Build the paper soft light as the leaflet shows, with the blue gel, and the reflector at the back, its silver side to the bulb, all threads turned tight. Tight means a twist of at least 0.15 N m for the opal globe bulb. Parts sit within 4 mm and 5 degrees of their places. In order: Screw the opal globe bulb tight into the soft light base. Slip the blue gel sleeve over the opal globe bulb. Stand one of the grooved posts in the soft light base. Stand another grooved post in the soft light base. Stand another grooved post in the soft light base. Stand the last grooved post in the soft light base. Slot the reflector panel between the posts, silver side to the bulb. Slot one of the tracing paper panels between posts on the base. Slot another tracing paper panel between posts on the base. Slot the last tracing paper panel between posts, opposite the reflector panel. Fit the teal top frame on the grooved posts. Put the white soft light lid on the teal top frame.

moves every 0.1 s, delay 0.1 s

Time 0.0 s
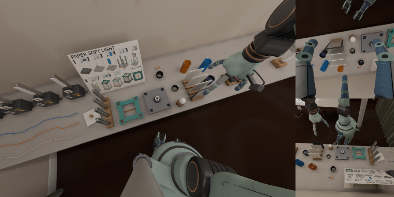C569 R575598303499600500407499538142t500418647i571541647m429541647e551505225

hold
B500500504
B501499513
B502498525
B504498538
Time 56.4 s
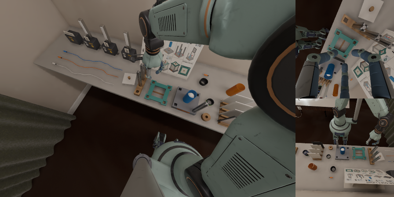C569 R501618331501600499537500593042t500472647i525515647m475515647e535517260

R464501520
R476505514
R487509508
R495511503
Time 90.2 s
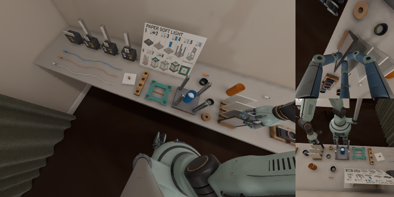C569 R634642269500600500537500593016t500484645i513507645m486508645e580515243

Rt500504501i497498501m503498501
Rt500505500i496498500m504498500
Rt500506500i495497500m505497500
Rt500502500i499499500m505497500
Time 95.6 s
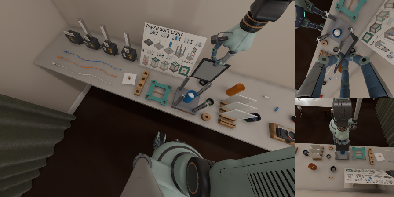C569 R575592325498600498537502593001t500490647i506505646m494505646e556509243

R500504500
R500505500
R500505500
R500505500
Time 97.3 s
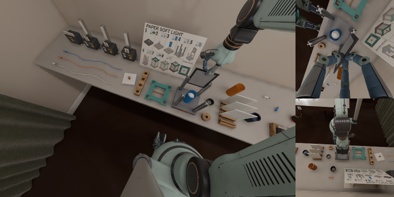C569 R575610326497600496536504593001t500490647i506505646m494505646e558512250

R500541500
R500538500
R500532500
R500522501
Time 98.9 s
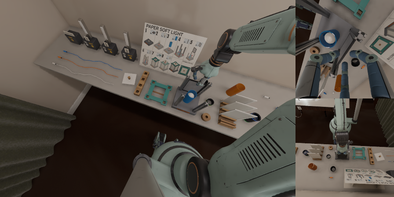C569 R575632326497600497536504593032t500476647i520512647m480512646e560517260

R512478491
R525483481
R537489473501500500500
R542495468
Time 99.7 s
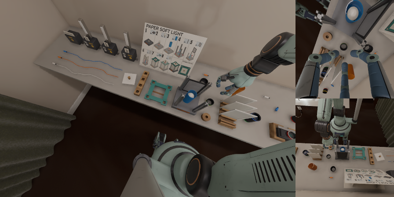C569 R602623306497600499536502593034t500475647i522513647m478513646e564512246

R545504468
R544505468500500499500
R544505468
R543505469500500499500
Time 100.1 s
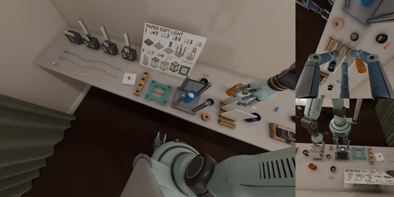C569 R619625294498600500537501593034t500475647i522513647m478513646e569512244

R540506472
R530509479
R519512487500501499500
R509513494
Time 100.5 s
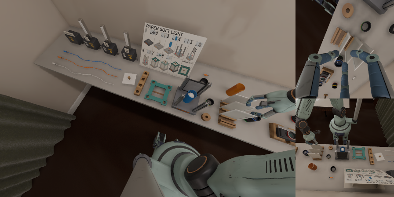C569 R636628282498600500537501593034t500475647i522513647m478513646e576514243

R502511498500500499500
R500507500
R500504501
hold
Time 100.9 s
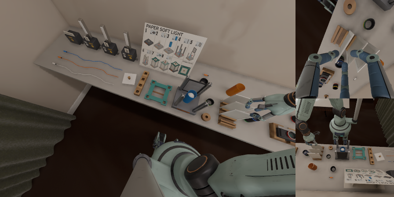C569 R638632280499600500537500593034t500475647i522513647m478513646e579515244

R500500500
hold
hold
R499506499t500505500i495497500m504497500
R499512499
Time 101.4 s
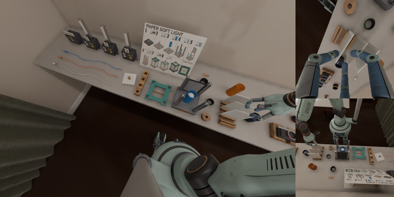C569 R638633280499600500537500593034t500475647i522513647m478513646e579515244

R499516499t500505500
R499517499499500499500t500503499i496497498m504498499
R499515499t500506498i492495496m508496497
R500511500t500505500i496497500m504498500
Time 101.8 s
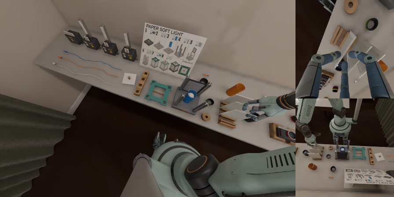C569 R638639279500600500537500593024t500480646i517510647m482510646e582517246

R500506500t500503501i498499501
Rt500502501i499500502m501499502
Rt500504501i497498501m503498501
Rt500505500i496498500m504498500
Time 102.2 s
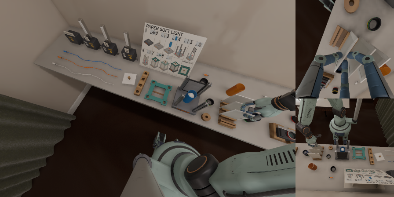C569 R638642279500600499537500593014t500485647i513507646m486508646e583518247

Rt500505500i496497500m505497500
Rt500501500i497498500m505497500
Ri500499500m505497500
Rt500500499i500500499m506496499
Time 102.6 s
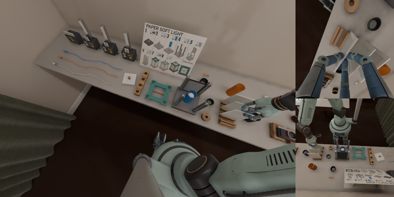C569 R638642279500600499537500593007t500488647i510506647m490506647e583518247

Rt500506497i495497497m504497497
Rt500510496i490494495m509494494
R500499500t500513494i486491492m513492491
R500491500t500512494m513491490
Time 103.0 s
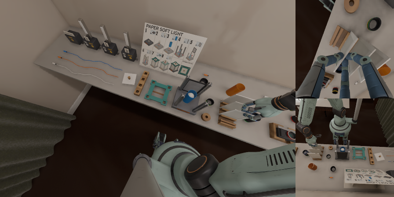C569 R638642279500600499537500593003t500489647i507505646m494505647e583518247

R500482500t500512494i488492492m512491491
R498472500500498500500i488492492
R495465501500495500500
R483464504500489500500
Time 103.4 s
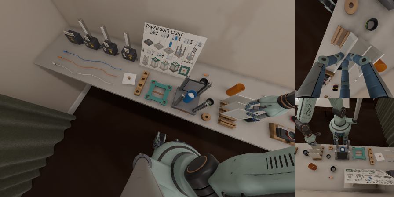C569 R637635279500600500536500593001t500490647i506505646m494505646e579516245

R470465507500483501500
R463468509499478501500
R461469510499475500500
R462471510499473500500
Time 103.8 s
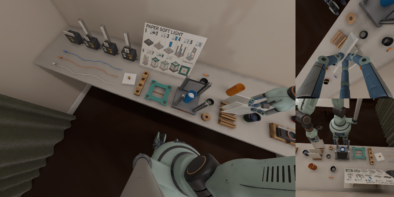C569 R626619282500600499513500599001t500490647i506505646m494505646e567510238

R465473511499471501500
R469475513499470501500
R471476514499470501500
R472477515499470500500
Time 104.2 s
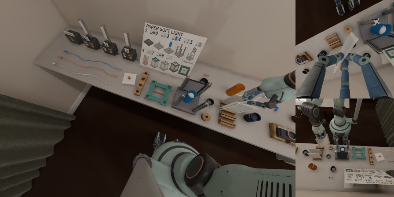C569 R611607287501600498470502595001t500490647i506505646m494505646e556506231

R472477517499470500500
R470475519499470500500
R469474521500471500500
R468474522500474501500
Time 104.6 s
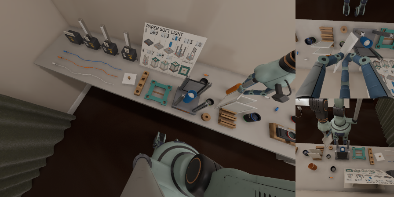C569 R598596295503600498431504572001t500490647i506505646m494505646e551505226

R468477521500477501500
R475487517500481500500
R483497512500486500500
R492504506500493501500
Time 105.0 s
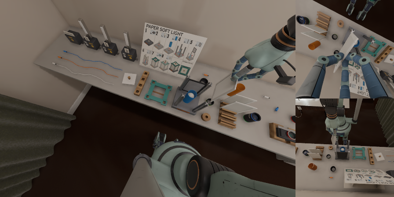C569 R585587303504600499410504543001t500490647i506505646m494505646e551505224

R498507502500498501500
R500507500
R500505499
R500503499
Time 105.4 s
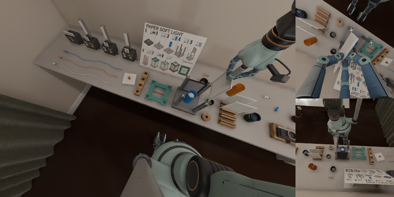C569 R583590305503600499407504537001t500490647i506505646m494505646e551505226

R501502500
hold
hold
hold
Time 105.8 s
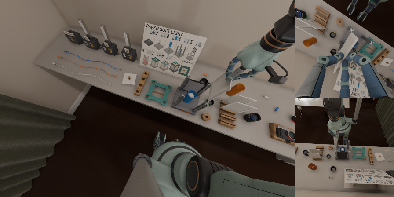C569 R583591305503600499407503537001t500490647i506505646m494505646e552505226

R500500500
R501501501500499500500
R502502501
R502503501500499500500
R501504501
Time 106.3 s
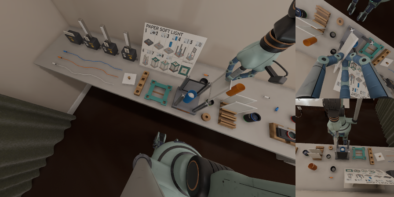C569 R583591305503600499407503536001t500490647i506505646m494505646e552505226

R501505501
R500505500
R500505500
R500505500
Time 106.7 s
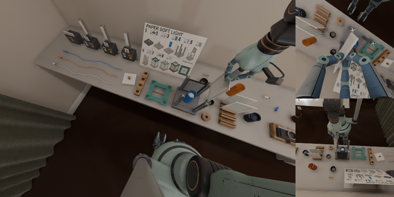C569 R584593305503600499407503536001t500490647i506505646m494505646e552506227

R500505500
R500505500
R500499500
hold
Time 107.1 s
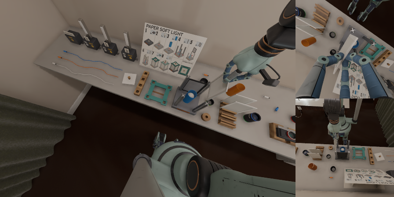C569 R584595305503600499407503536001t500490647i506505646m495505646e552506228

hold
hold
hold
hold
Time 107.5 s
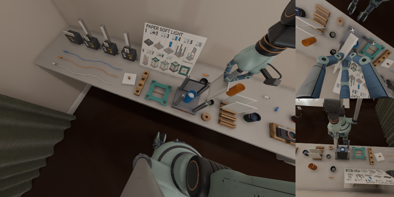C569 R584594305503600499407503536001t500490647i506505646m494505646e552506228

hold
R500496500
R500492500
R499492500499500499500
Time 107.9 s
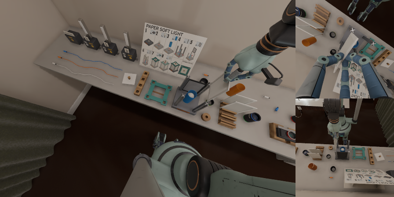C569 R584593305503600499407503536001t500490647i506505646m494505646e552506227

R498494501499500498500
R498496501
hold
hold
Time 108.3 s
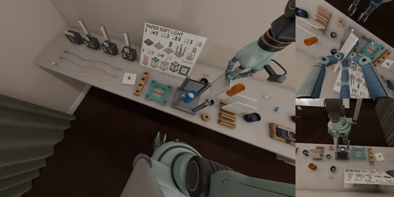C569 R583591306505600498407505536001t500490647i506505646m494505646e552505227

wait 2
R499501499
R499502499
R499503499
R500503499
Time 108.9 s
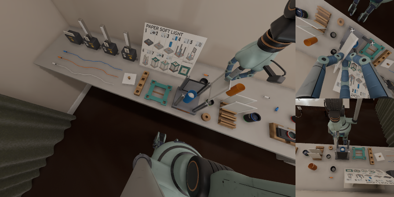C569 R583591305505600498407505536001t500490647i506505646m494505646e552505227

R500504500
R500505500
R500505500
R500504500
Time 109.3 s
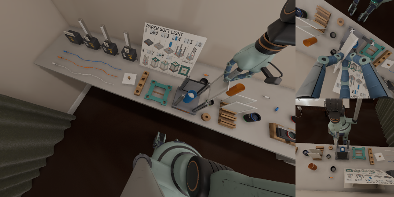C569 R583593305505600498407505536001t500490647i506505646m494505646e552506227

R500504500
R500505500
R500505500
R500498500
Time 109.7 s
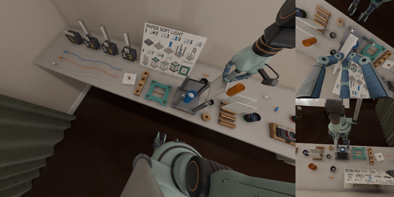C569 R583595305505600498407505536001t500490647i506505646m494505646e552506227

hold
hold
hold
hold
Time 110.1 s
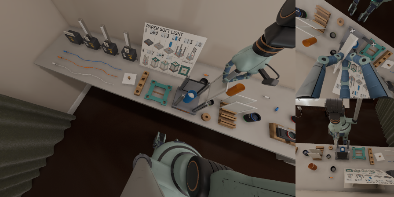C569 R583595305505600498407505536001t500490647i506505646m494505646e552506227

hold
hold
R500496500
R500491500
R500491501499499500500
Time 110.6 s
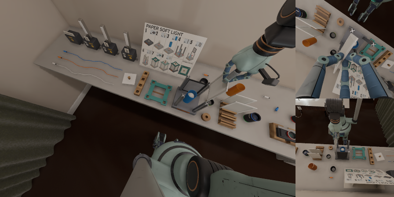C569 R583594305505600498407505536001t500490647i506505646m494505646e552506227

R500493502
R501495502499500500500
hold
R500500500
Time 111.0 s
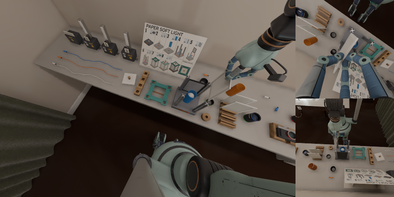C569 R583591306505600497407506535001t500490647i506505646m494505646e552506227

hold
hold
hold
R499501498
R499501497
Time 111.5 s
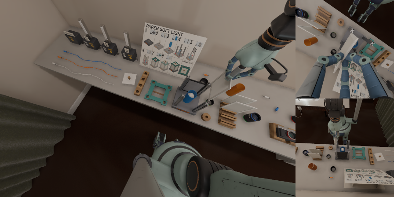C569 R583591306505600497407506535001t500490647i506505646m494505646e552506228

R499502497
R499503497
R500504499
R500504500
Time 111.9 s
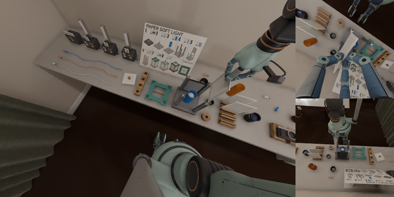C569 R582592304505600496407506535001t500490647i506505646m494505646e552505227

R500505500
R500505500
R500505500
R500505500
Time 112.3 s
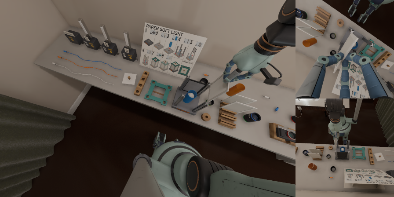C569 R582594304505600497407506535001t500490647i506505646m494505646e552506227

R500505500
R500505500
hold
R500501500
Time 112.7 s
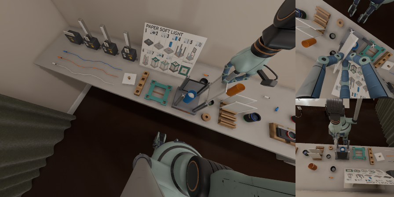C569 R582596304505600497407506535001t500490647i506505646m494505646e552506228

hold
hold
R500507501499500501500
R501515502
R501524502
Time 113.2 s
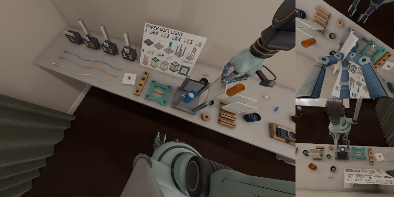C569 R582596305505600496407506535001t500490647i506505646m494505646e553506229

R500530501
R500536500500500500500
R500539500
R500541500
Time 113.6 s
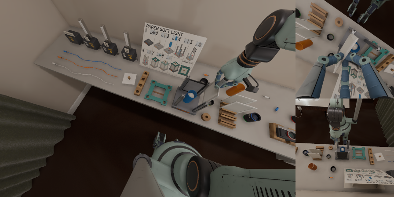C569 R583610305504600495407505535001t500490647i506505646m494505646e555507234

R500540500
R500536500
R500530501
R500522501
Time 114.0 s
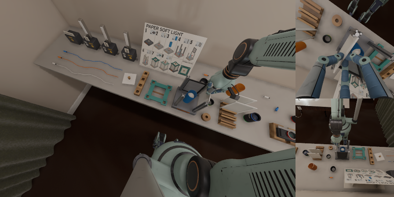C569 R583626305504600495407506535001t500490647i506505646m494505646e558510243

R499514500t500509495i491494494m509494494
R499506499t500503498i497498498m503498498
R500502499t500499500i501500500m499500500
Rt500497500i503501500m497501500
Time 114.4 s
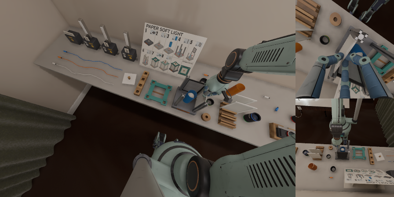C569 R582634305504600495407506536002t500489647i506505646m494505646e559511248

Rt500495500i504502500m496502500
R500500501t500490499i509504500m491505500
Rt500492499m491504500
Rt500496500i507503501
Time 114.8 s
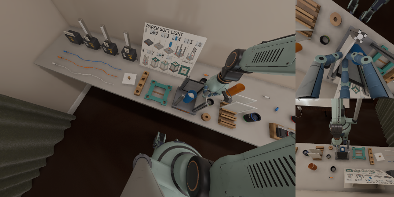C569 R583635305504600495407506536009t500485647i509507646m491506646e559511248

R500499500t500497500i507503501m493503500
R500491500t500496500i506503500m494503500
R501483499
R504479498500504500500i503502500
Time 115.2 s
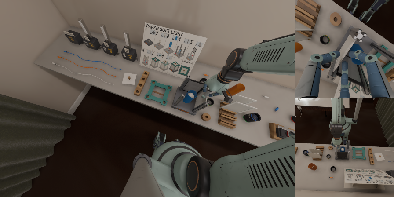C569 R583633305504600495407506536029t500477646i519511646m481511646e559511247

R510480497500509500500
R526487494500517501500
R540494491501525501500
R544498490501529501500
